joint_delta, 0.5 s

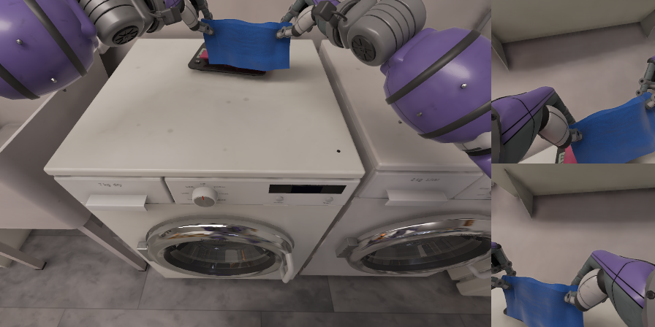R joints 96 33 -50 94 -147 41 -114, 712 -45 143, 46 60 -66, 85 -9 52, 0, tips 17 38 124, 16 54 126, 6 45 63, -10 43 56. L joints 115 45 -77 91 36 -30 65, 729 111 144, 53 -41 -75, -79 9 -61, 0, tips 17 -36 124, 16 -52 126, 6 -45 63, -10 -43 55. Torso joints 307. Camera 194 4 332, 63 3 -77, 5 -100 0

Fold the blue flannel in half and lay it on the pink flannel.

R577369455211501343418501t504542473i510453468m500500500r500500500 L574369336166660770383500t505456474i511544469m500500501r500500500
